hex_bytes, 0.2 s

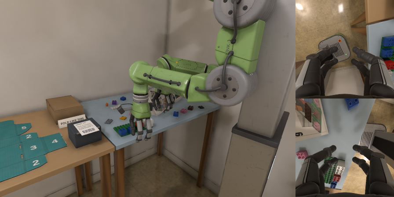R 95 382 912, 0 100 -1, 80 0 -60, 41, tips 18 -29 147, 18 28 146, -18 28 146, -18 -28 146. L -19 379 619, 0 100 0, -40 0 92, 36, tips 19 26 147, 18 -26 146, -18 -26 146, -18 26 147. Base. Camera 467, 1 34 94, 100 -3 0

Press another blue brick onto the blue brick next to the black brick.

9FC88E8477F580163BAD3800800800800800800800800800800800800800800800800800800B6D800800800800800800800800800800800800800800800
